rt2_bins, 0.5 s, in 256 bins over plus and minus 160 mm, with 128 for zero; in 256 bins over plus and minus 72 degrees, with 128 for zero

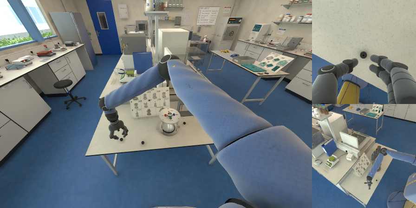R 663 227 873, -1 -1 -100, 47 -88 1, 31, tips 0 -28 176, 15 26 178, -15 26 178. Base. Camera 143 -10 1638, 76 -9 -65, -12 -99 0

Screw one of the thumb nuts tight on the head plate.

0 127 131 119 128 128 129 203 128 128 128 128 128 128 128 128 128 128 128 128
